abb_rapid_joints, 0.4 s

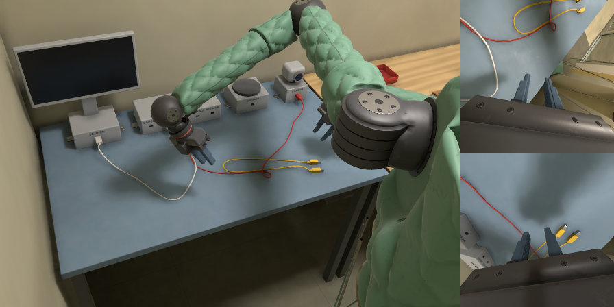R joints 60 8 -85 104 -123 78 130, 567 286 89, 5 32 -95, -60 -75 -29, 30. L joints 89 13 113 125 85 97 -159, 278 624 148, 10 -52 -85, -37 -81 46, 28. Torso joints 746. Base. Camera -611 412 1042, 72 11 -69, 20 -98 5
T_ROB_R: MoveAbsJ [59.8,8.3,-85.1,104.3,-123.4,78.3,130.3], vmax, fine, tool0;
T_ROB_R: g_MoveTo 29.9;
T_ROB_L: MoveAbsJ [89.2,13.3,113.1,124.8,84.7,97.3,-158.7], vmax, fine, tool0;
T_ROB_L: g_MoveTo 27.9;
Set_torso [746.2];
Set_base [0.0,0.0,0.0];

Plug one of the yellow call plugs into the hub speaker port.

T_ROB_R: MoveAbsJ [53.7,10.2,-81.1,107.1,-121.0,78.0,143.0], vmax, fine, tool0;
T_ROB_L: MoveAbsJ [89.2,13.2,112.8,124.8,84.5,97.2,-158.8], vmax, fine, tool0;
Set_base [-0.1,-0.1,0.0];
